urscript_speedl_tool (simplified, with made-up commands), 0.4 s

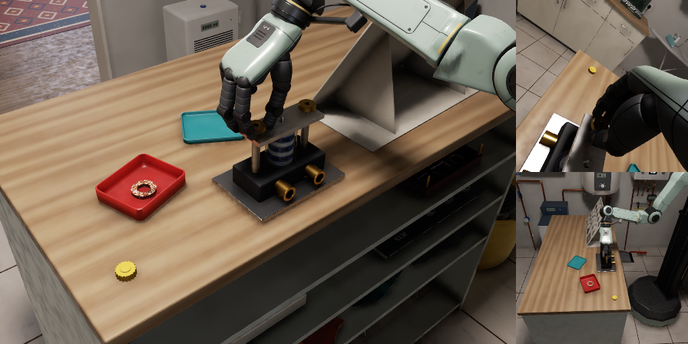R 10 481 736, 0 100 0, -83 0 -56, 20, tips 21 37 148, 30 75 150, 8 76 150, -13 48 74. Camera 628, 1 62 79, 100 -2 0

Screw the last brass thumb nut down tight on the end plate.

speedl(in_tool([0.000, 0.000, 0.000, -0.01, 0.00, 1.44]), a=5)
rq_move(245)
set_thumb([0.000, 0.003, -0.002])
set_index([0.000, 0.000, 0.000])
set_middle([0.000, 0.000, 0.000])
set_ring([0.000, 0.003, -0.010])
